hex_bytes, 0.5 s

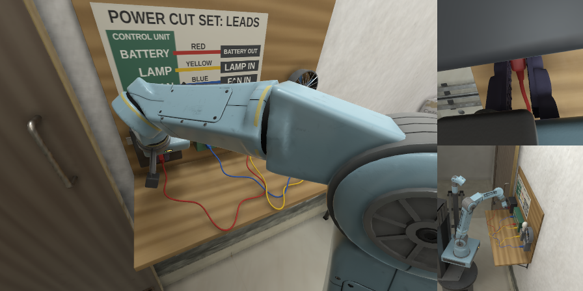R -161 269 364, -19 87 45, 92 0 39, 14. Base. Head 1 32. Camera 1258, 0 53 85, 100 0 0

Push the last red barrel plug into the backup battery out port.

7EE7F57AE7F88007FC958800800800800800
